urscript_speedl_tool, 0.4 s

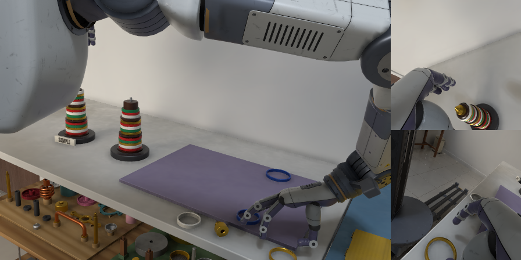R 206 430 624, -26 95 -18, -94 -21 27, 80, tips 15 13 109, 21 86 125, 4 131 118, -15 128 112, -32 113 96. L -327 131 1126, 0 100 0, -14 0 -99, 96, tips 15 12 123, 21 -106 124, 4 -106 125, -13 -107 122, -28 -104 102. Base. Camera 468, 2 32 95, 100 -7 0

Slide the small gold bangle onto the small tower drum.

speedl(in_tool([0.006, -0.011, 0.006, 0.00, 0.00, 0.00]), a=5) # right
rq_move(41) # right
set_thumb([0.000, 0.000, 0.000]) # right
set_index([0.000, 0.000, 0.000]) # right
set_middle([0.000, 0.000, 0.000]) # right
set_ring([0.000, 0.000, 0.000]) # right
set_little([0.000, 0.000, 0.000]) # right
speedl(in_tool([0.000, 0.000, 0.000, 0.00, 0.00, 0.00]), a=5) # left
rq_move(0) # left
set_thumb([0.000, 0.000, 0.000]) # left
set_index([0.000, 0.000, 0.000]) # left
set_middle([0.000, 0.000, 0.000]) # left
set_ring([0.000, 0.000, 0.000]) # left
set_little([0.000, 0.000, 0.000]) # left
set_base([0.000, 0.000, 0.000])
